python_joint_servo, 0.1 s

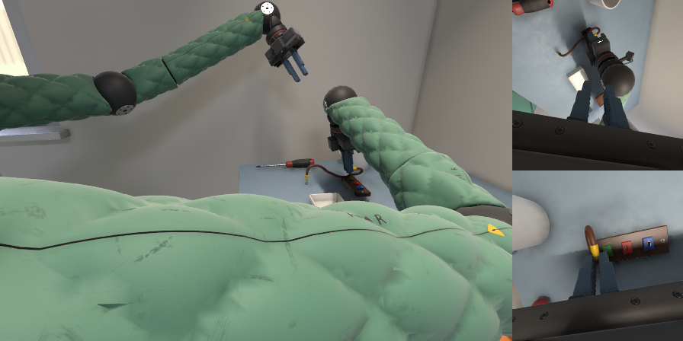R joints 66 40 -57 83 -126 97 -90, 957 -345 49, 23 -15 -96, -83 -55 -11, 7. L joints 86 3 -54 53 -85 93 -131, 960 -180 321, -13 -60 -79, 3 -80 60, 19. Torso joints 566. Camera 204 -468 341, 79 48 -38, 50 -86 -4
right.servo_j([1.153, 0.693, -0.998, 1.442, -2.201, 1.688, -1.575])
right.gripper.move(0.007)
left.servo_j([1.504, 0.044, -0.942, 0.918, -1.486, 1.615, -2.278])
left.gripper.move(0.019)
torso.move(0.566)

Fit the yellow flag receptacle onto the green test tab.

right.servo_j([1.148, 0.706, -0.996, 1.459, -2.196, 1.689, -1.572])
right.gripper.move(0.000)
